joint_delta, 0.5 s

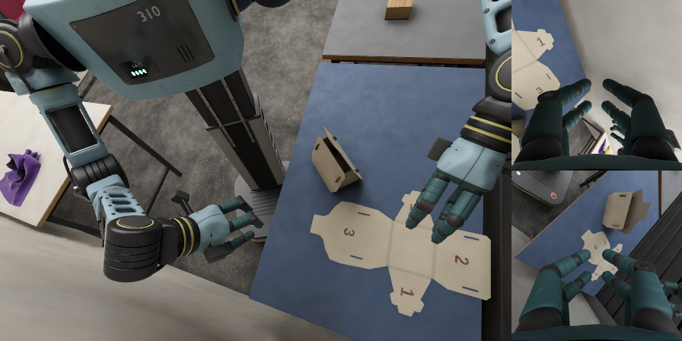R joints 40 -1 -40 89 61 -104 -59, 403 93 284, -27 50 -82, -40 72 57, 15, tips 19 -16 131, 19 15 131, -19 15 131, -19 -15 131. L joints 59 101 -77 108 137 -38 114, 464 384 317, 55 -53 -65, 46 -45 76, 15, tips 19 15 131, 19 -15 131, -19 -15 131, -19 15 131. Torso joints 929. Base. Camera 550 222 768, -46 -18 -87, 10 96 -25

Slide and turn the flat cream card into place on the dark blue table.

R497501499496498504494499t500500499i500500500m500500500r500500500 L499495494497501506494501t500501500i500500500m500500500r500500500 T475 B500500500
